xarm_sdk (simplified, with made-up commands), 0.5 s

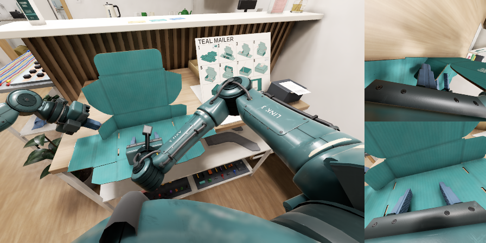R 460 8 837, 92 0 -40, 0 -100 0, 70. L 537 154 862, 9 -64 -77, -1 -77 64, 0. Base. Head -18 44. Camera 106 -25 1237, 68 -22 -69, -31 -95 0
right.set_servo_cartesian([459.8, 7.6, 836.6, -179.5, -66.4, -0.6])
right.set_gripper_position(541)
left.set_servo_cartesian([537.2, 153.7, 862.4, 140.2, -4.5, 3.0])
left.set_gripper_position(0)
base.move(0.0, 0.0, 0.0)
head.move(-18.0, 44.0)

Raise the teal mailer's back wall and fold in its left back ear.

right.set_servo_cartesian([458.4, 6.6, 826.6, -178.6, -64.5, -1.3])
left.set_servo_cartesian([513.8, 108.6, 853.8, 161.6, -9.5, 2.9])
left.set_gripper_position(3)
